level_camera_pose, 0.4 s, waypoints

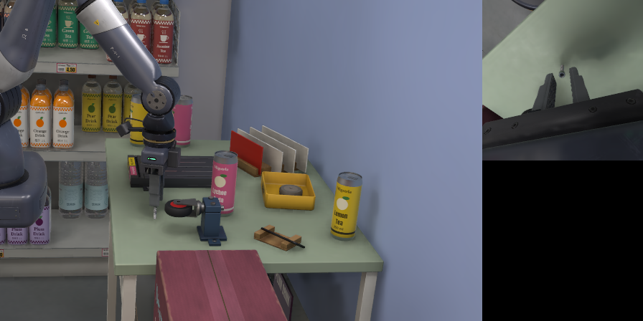R -126 662 1571, 0 100 0, 13 0 99, 24. Base. Camera 712, 3 34 94, 100 -8 0
R468666643500600500513500599024 B500500500

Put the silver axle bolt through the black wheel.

R468667643
